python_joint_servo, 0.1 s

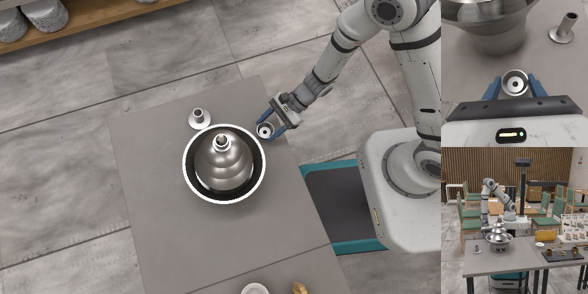R joints 50 41 136 102 46 5, 436 -201 41, 67 30 -68, 42 -91 0, 58. Torso joints 489. Camera 590 171 999, 0 -33 -95, -99 11 -4
arm.servo_j([0.870, 0.707, 2.367, 1.785, 0.807, 0.084])
arm.gripper.move(0.058)
torso.move(0.489)

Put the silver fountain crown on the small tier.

arm.gripper.move(0.049)
